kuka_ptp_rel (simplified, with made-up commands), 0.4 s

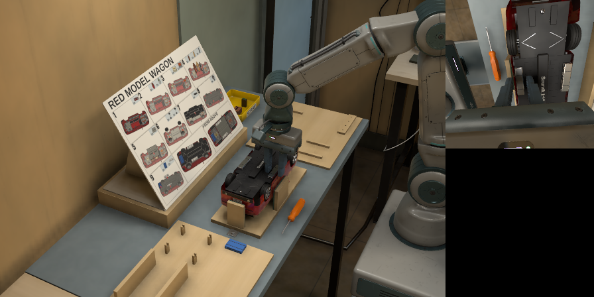R joints -9 4 13 120 -1 56 -68, 415 134 112, 1 0 -100, 100 0 1, 24. Torso joints 369. Camera -48 1219 983, 40 -72 -57, -88 -48 -2

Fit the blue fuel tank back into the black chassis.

PTP_REL {A1 0.00, A2 -0.52, A3 0.06, A4 -1.90, A5 0.46, A6 2.84, A7 -0.21}
